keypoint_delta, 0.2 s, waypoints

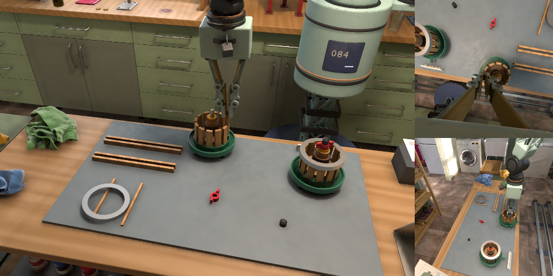R 61 531 800, 6 100 -1, -99 6 16, 6. Camera 687, 1 62 78, 100 -1 0

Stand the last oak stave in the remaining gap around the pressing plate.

R500514500494500501505499499
